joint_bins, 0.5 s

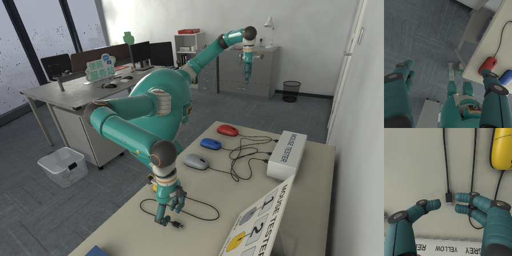R joints 115 134 -101 94 103 -81 -94, 290 -664 40, -2 -4 -100, 23 97 -4, 23, tips 0 -21 129, 12 20 131, -12 19 130. L joints 151 71 -90 98 -59 99 -30, 479 165 237, 0 0 -100, 0 -100 0, 126, tips 0 75 145, 12 -74 147, -12 -74 147. Torso joints 335. Base. Camera 506 -1055 589, -26 83 -48, 96 26 -8

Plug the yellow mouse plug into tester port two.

125 122 111 128 129 149 126 54 128 127 128 128 129 129 128 130 129 128 128 128 128 128 128 128 255 128 128 128 128 128 128 128 128 128 128 128 128 128
